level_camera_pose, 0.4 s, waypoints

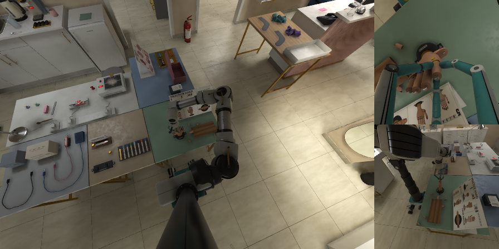R -110 1056 403, -2 100 3, -69 -3 72, 12, tips 0 -13 198, 11 6 199, -11 6 199. Base. Camera 1234, 0 92 40, 100 0 0
R473764351498600503431497572012t500500500i500500500m500500500 B500500500

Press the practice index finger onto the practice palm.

R472764351498600503431497572013t500499500i501500500m499500500
